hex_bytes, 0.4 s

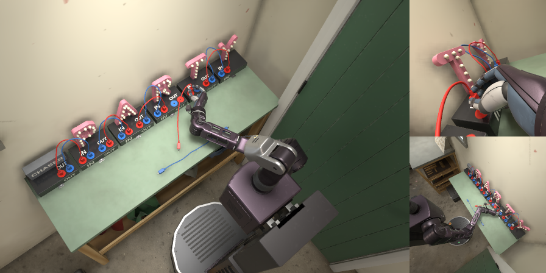R 92 1354 849, -54 33 77, 77 -16 61, 8, tips 13 30 104, 20 51 105, 5 51 105, -9 36 47, -18 36 43. Base. Camera 2285, 10 90 42, 99 -11 0

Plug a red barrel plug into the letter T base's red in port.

7987DF824800800800FFF800800800800800800800800800800800800800800800800800800
